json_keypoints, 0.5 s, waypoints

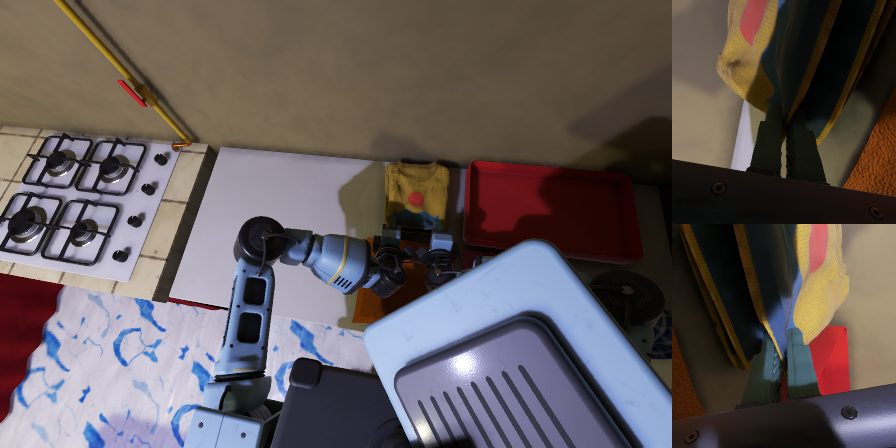R 581 -82 60, 88 1 -47, 47 3 88, 7. L 576 42 59, 88 0 -47, -47 -4 -88, 6. Base. Camera 250 61 898, 33 16 -93, 16 -98 -11
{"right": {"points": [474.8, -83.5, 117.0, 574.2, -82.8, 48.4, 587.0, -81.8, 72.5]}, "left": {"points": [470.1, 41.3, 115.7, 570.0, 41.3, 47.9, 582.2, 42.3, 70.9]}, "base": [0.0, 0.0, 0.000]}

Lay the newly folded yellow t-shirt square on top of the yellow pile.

{"right": {"points": [474.3, -84.7, 117.6, 570.0, -83.9, 42.0, 590.7, -81.9, 81.1]}, "left": {"points": [470.4, 40.8, 117.4, 565.6, 40.0, 41.0, 586.5, 41.8, 79.8]}, "base": [-0.1, 0.1, 0.000]}
